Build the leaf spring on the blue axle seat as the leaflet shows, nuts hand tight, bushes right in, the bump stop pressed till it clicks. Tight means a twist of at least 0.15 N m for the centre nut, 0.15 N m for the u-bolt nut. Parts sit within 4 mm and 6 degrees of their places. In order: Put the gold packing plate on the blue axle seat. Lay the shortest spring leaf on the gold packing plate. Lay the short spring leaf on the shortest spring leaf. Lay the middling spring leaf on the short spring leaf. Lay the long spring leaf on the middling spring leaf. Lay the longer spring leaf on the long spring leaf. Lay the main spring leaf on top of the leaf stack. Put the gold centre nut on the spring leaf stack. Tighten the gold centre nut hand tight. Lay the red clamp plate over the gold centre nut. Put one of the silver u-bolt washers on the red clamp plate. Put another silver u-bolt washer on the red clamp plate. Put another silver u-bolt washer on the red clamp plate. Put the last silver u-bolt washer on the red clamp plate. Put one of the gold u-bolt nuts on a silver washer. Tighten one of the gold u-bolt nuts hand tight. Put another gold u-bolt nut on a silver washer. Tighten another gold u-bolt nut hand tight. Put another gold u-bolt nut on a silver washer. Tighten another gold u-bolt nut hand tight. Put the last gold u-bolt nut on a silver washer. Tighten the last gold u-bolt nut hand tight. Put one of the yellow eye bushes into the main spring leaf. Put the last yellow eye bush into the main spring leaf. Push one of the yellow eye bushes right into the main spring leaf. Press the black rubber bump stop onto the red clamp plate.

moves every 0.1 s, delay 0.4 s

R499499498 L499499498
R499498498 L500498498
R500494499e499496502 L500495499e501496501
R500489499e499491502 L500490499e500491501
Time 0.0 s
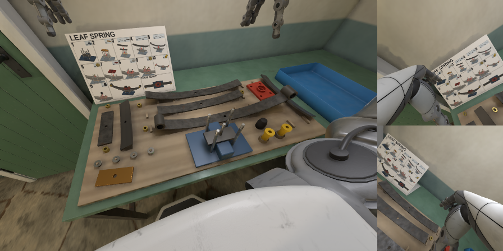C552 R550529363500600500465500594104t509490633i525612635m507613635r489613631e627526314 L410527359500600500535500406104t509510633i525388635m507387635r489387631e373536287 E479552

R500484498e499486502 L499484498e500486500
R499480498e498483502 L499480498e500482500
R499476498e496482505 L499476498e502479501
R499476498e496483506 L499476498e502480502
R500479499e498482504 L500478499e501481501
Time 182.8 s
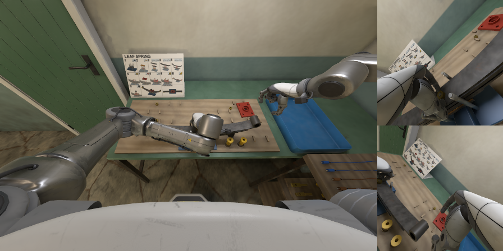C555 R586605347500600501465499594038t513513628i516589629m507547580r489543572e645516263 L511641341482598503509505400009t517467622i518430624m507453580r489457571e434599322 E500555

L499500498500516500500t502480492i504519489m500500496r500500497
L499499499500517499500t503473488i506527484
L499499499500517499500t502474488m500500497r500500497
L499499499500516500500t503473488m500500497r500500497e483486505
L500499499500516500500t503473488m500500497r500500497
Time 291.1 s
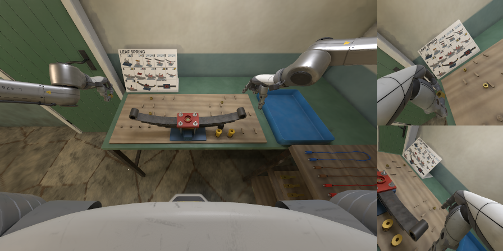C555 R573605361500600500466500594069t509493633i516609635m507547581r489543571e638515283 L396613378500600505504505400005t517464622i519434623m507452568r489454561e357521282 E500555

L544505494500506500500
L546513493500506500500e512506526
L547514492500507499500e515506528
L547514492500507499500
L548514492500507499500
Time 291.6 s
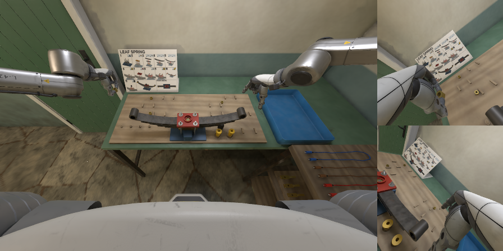C555 R573604361500600500466500594069t509493633i516609635m507547581r489543571e638515283 L412607376500600504496504400005t517464622i519434623m507452568r489454561e359519285 E500555

L547514492500506500500
L547514492500506500500
L547514492500506499500e522513530
L547514492500507499500e525513530
L546514492500507499500e526514529
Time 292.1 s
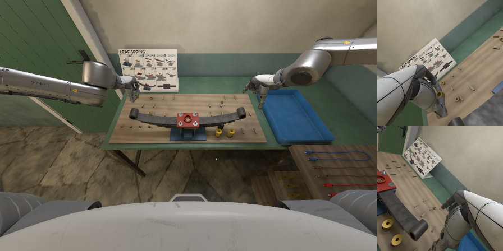C555 R573605361500600500466500594069t509493633i516609635m507547581r489543571e638515283 L437615372501600504485504401005t517464622i519434623m507452568r489454561e367524299 E500555

L546513492500506499500e527516528
L547513492501506499500e530515528
L546514493501507500500e530517526
L544513493500506500500e531517524
L540512493500505500500e530516521
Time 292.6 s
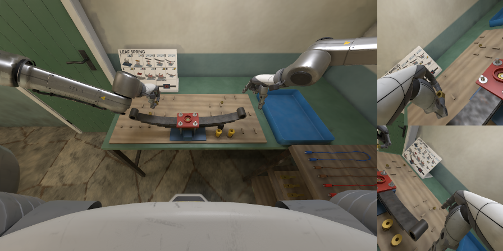C555 R573605361500600500466500594069t509493633i516609635m507547581r489543571e638515283 L461623368502600503474504404005t517464622i519434623m507452568r489454561e379531314 E500555

L534509493500505499500e525513516
L525507495500504499500e518511511
L515503497e513507507
L506501498e507502504
Le501501501
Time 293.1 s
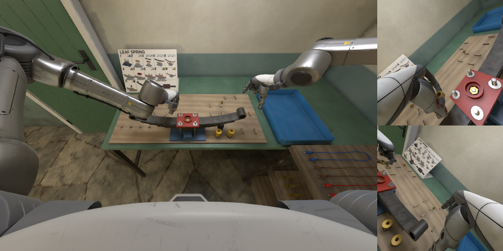C555 R573605361500600500466500594069t509493633i516609635m507547581r489543571e637515283 L483629365502600503464503407005t517464622i519434623m507452568r489454561e394539325 E500555

hold
hold
hold
hold
hold
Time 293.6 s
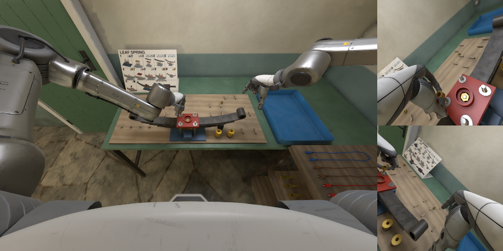C555 R573605361500600500466500594069t509493633i516609635m507547581r489543571e638515283 L488631365503600503462504408005t517464622i519434623m507452568r489454561e398540327 E500555

hold
hold
L498499499
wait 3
L498503498
L498507497
L498510498
